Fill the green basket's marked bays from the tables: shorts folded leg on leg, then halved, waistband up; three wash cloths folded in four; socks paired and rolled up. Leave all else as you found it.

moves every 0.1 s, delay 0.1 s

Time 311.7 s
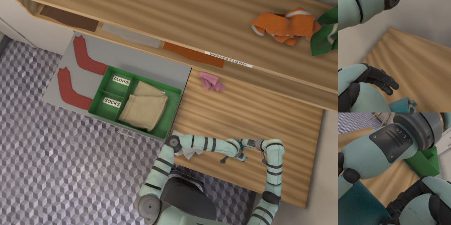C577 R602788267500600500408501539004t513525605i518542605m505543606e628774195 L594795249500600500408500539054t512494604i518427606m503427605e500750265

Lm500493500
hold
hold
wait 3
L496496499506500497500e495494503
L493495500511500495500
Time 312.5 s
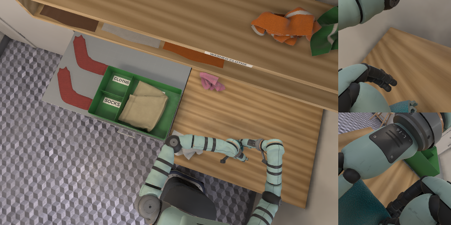C577 R602788267500600500408501539004t513525605i518542605m505543606e628774195 L594795249500600500408500539070t512502604i518419606m503419605e500750265

L492496501513500494500
L493497501514500494500
L496499501511500495500
L499502502507500497500
L500505504504500498500
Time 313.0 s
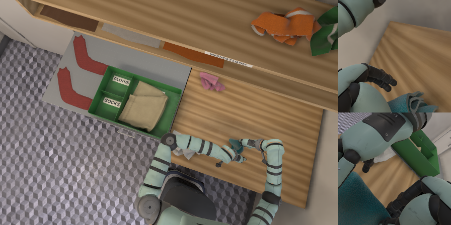C577 R601788267500600500408501539004t513525605i518542605m505543606e628774195 L591794251510597523408500539070t512502604i518419606m503419605e495746268

L501508505
L500506503500500500500
hold
hold
hold
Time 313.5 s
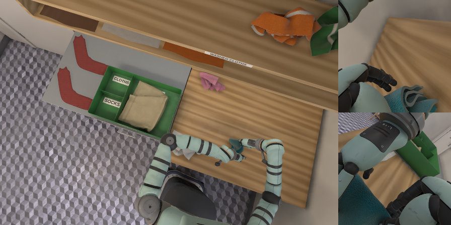C577 R601788267500600500408501539004t513525605i518542605m505543606e628774195 L592797253511596526408500539070t512502604i518419606m503419605e495749268

R499498499 Lt500498500m500501500
Lt500493500i500506500m500507500
Lt500488500i500511500m500512500
Lt500488500i500511500m500512500
Lt500488500i500511500m500512500
Lt500489500i500511500m500512500
Lt500490500i500512500m500512500
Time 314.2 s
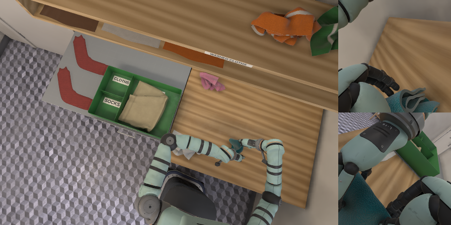C577 R602788267500600500408501539004t513525605i518542605m505543606e628774195 L592797253511596526408500539043t513489605i518432606m503433605e495749268

Lt500490500i500513500m500511500
Lt500491500i500507500m500505500
Lt500496500i500505500m500504500
Lt500496500
Lt501493498i500508498m500504499
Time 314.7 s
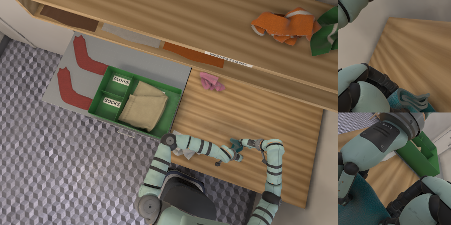C577 R602788267500600500408501539004t513525605i518542605m505543606e628774195 L592797253511596526408500539016t513475605i518446606m503446605e495749268

Lt502483494i499514495m500507497
Lt502482493i499514495m500508497
Lt501489497i499509497m500504499
Lt500493498i500506498
Lt500495499i500505499m500502500
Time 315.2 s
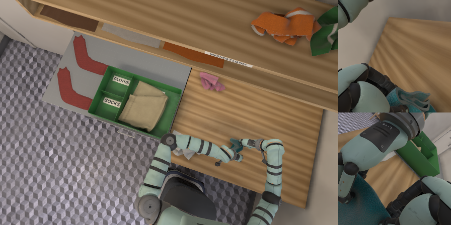C577 R602788267500600500408501539004t513525605i518542605m505543606e628774195 L592797253511596526408500539007t513471603i518452605m503451604e495749268

Lt500497499i500504499
hold
Lt500498499
Lt500498500i500503500m501501500
Lt500498500
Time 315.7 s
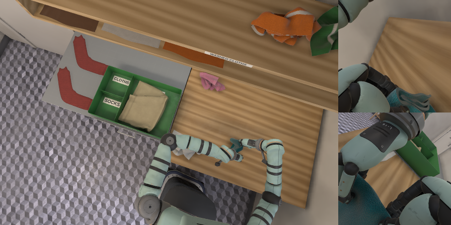C577 R602788267500600500408501539004t513525605i518542605m505543606e628774195 L592797253511596526408500539010t513473604i518451605m503451605e495749268

Lt500498500
hold
hold
L500493497497500501500
R499497499 L501488495494500503500
R499495499 L501486494492500504500
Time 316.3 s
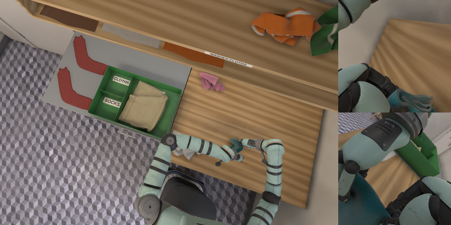C577 R602788267500600500408501539004t513525605i518542605m505543606e628774195 L592796252510597523408500539011t513474605i518452606m504450606e496748268

R499495499 L501485494492500503500
R499494499 L500484496492500503500
R499493499 L500483498492500503500
R498491499 L500482499494500502500
R499489499 L499483499496500502500
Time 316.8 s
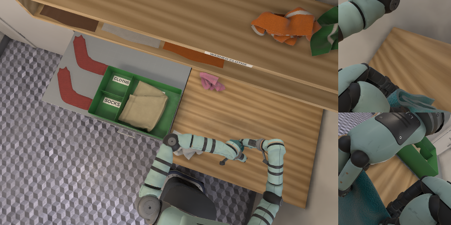C577 R602786267500600500408501539004t513525605i518542605m505543606e629773195 L593788250504600508408500539011t513474605i518452606m504450606e498744267

R499486499 L499483499497500502500
R499485499 L499483499497500501500
R499485499 L499484499497500501500
R498486500 L499486499497500501500
R499491500 L499491499498500501500
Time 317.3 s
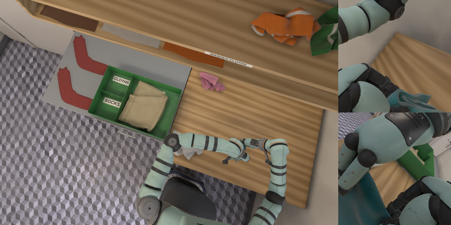C577 R601779267500600500408501539004t513525605i518542605m505543606e631768196 L593780249500600502408500539011t513474605i518452606m504450606e500739266

hold
hold
hold
hold
hold
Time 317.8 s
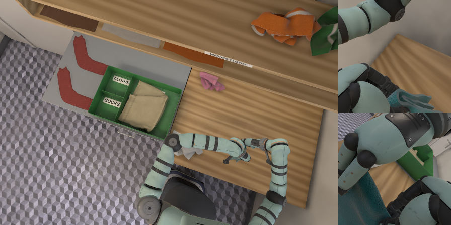C577 R602778267500600500408501539004t513525605i518542605m505543606e631767197 L593778249500600500408499539011t513474605i518452606m504450606e500738266

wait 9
Lt500498499i500501499
Lt500502500i500496500m499496500
Lt500507500i500489500m499489500
Lt500509500i500487500m500487500
Lt500508500i500489499
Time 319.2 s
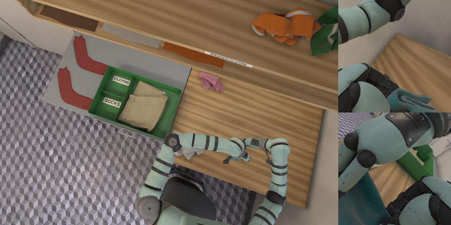C577 R602778267500600500408501539004t513525605i518542605m505543606e631767197 L593778249500600500408500539022t513479605i518445606m503443606e500739266

Li500494499
Lt500502500
hold
hold
hold
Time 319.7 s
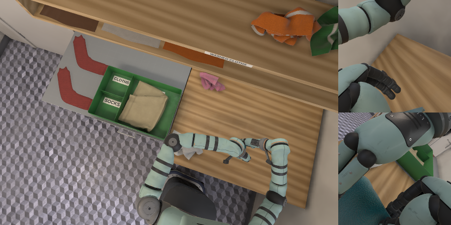C577 R602778267500600500408501539004t513525605i518542605m505543606e631767197 L593778249500600500408500539036t513485605i518436605m504437606e500738266

hold
R499495501 L496497494505500498500t500501500m500499500
R500492502 L494496489510500495500t500507500i500494501m500493500
R500491503 L492496488511500494500t500512499i500488500m500488499
R500491503 L492496487512500495500t500516500i500484500m500485500
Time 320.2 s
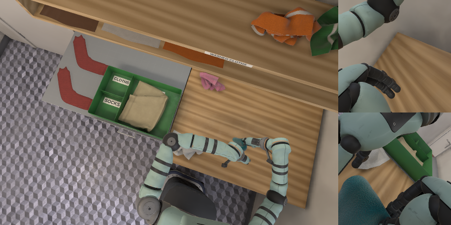C577 R602776268500600500408501539004t513525605i518542605m505543606e631765198 L592778247504599510408500539043t513488605i518433606m504432606e498737267

R501490504 L493496488513500495500m500489500
R501490504 L494497488514500494500m500494500
R501491503e495496507 L494497490514500494500
R500490502 L495497492514500494500
R500490502 L496499494514500494500e501496499
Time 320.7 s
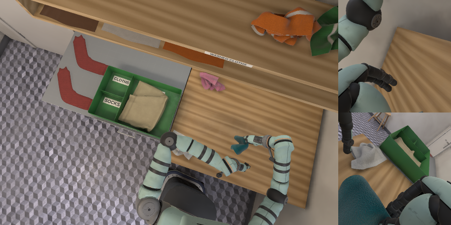C577 R603772270500600500408500539004t513525605i518542605m505543606e630762200 L589776242515592535408500539071t513502605i518419605m504419606e495732268

R500491502 L497499496515500494500
R500491502 L498499497516500493500
R500491501 L498500497515501493500
R499491501 L498501498515500494500
R499491501 L498501498516500494500
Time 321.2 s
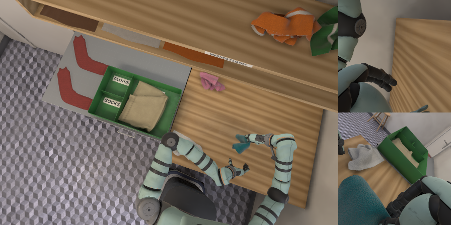C577 R604767272500600499408501539004t513525605i518542605m505543606e629758202 L589776241526576560408501540071t513503605i518419605m504419606e497732267

R500491501 L499501498516500493500
R500492501 L499500499515500493500
R499492501 L499500499515500493500
R499492500 L499501499514500494500
R499493500 L499501500514500494500
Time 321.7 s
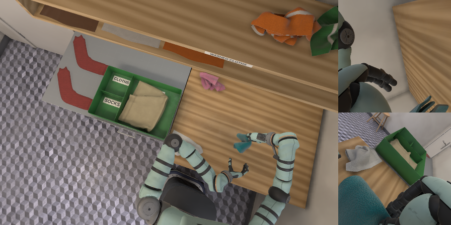C577 R604764273500600500408500539004t513525605i518542605m505543606e629755203 L589777241534554577408501540071t513503605i518419605m504419606e500738266

R499493500 L499501500514500494500
R499493500 L499501501514500494500e504509498
R499494500 L499501501513500494500
R499494499 L500501501512500495500
R499495499 L500501501510500495500
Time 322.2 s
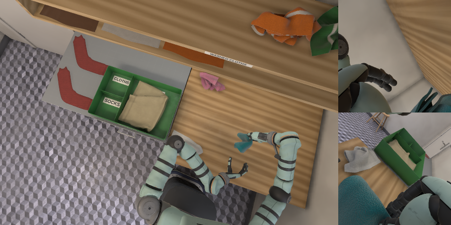C577 R604761273500600500408501539004t513525605i518542605m505543606e629753204 L589777243539525588408501540071t513503605i518419605m504419606e503744265

L499500500506500497500
L499499500
hold
hold
hold
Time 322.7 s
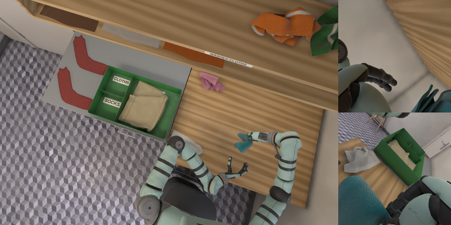C577 R604760273500600500408501539004t513525605i518542605m505543606e629752204 L590777243540517590408502540071t513503605i518419605m504419606e503747264

hold
hold
hold
hold
hold
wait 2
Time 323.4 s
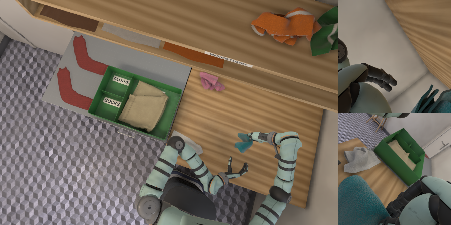C577 R604760273500600500408501539004t513525605i518542605m505543606e629752204 L590777243540517590408501540071t513503605i518419605m504419606e503747264

hold
R498495498 L496499502502505498500t500498500i500503500m500503500
R498492497 L493500505503509497500t500492500i500508500m500508500
R497490497 L492499506503511496500t500489500i500511500m500512500e482485509
R496490496 L492499506504512495500t500490500i500511500m500512500e482484508
R497490496 L492500507504513496500t500490500i500506500m500505500
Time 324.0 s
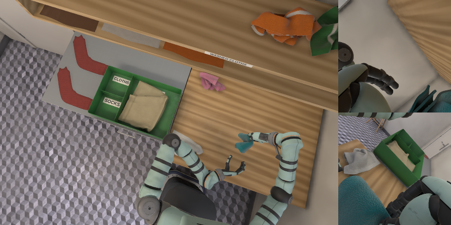C577 R604758273500600500408501539004t513525605i518542605m505543606e629751204 L588778245553511584415504553053t513494605i518428606m504429606e498743267

R498490496 L491500508504513496500t500497500i500505500m500505500
R498490496 L491501508504513495500t500497500i500504500
R498489496 L491501508504514495500t500501500i500501500m500501500
R497489495 L492500508504514495500t500492499i500505499m500503499
R497490495 L492500507504513495500t500499500i500501500m500501500e484496503
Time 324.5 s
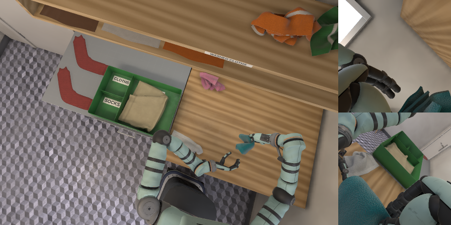C577 R603753271500600500408501539004t513525605i518542605m505543606e630748204 L584778249573500568432506573041t513488605i518435605m504435606e486738271

R498490496 L492500507504513496500t500496499i500503499m500502499
R498490496 L493499507504512496500t500501500i500499500m500499500
R498491496 L494500506504511496500
R498492497 L494500505503510496500m500499500
L496499503502506498500
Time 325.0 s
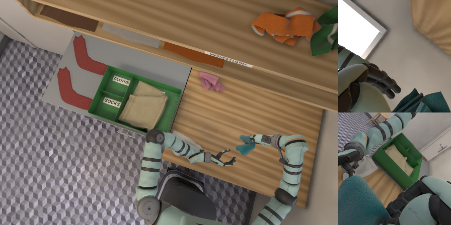C577 R602748269501600500408501539004t513525605i518542605m505543606e631745203 L581779253586489549451505587036t513485604i518437605m504436605e478737272

hold
R499498498
hold
hold
hold
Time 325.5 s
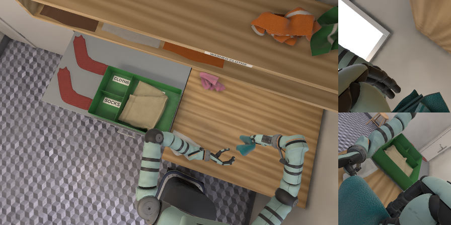C577 R602748269501600500408501539004t513525605i518542605m505543606e631744203 L581779254588488546454504589037t513485604i518437605m504436605e477737272

hold
hold
hold
hold
hold
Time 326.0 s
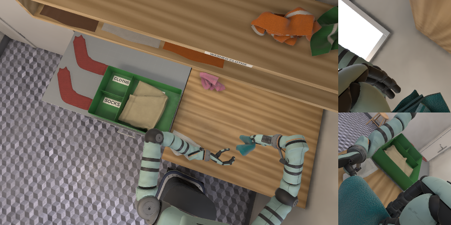C577 R602748269500600500408501539004t513525605i518542605m505543606e631744203 L581779253588488546454505589037t513485604i518437605m504436605e477737272

hold
hold
hold
hold
hold
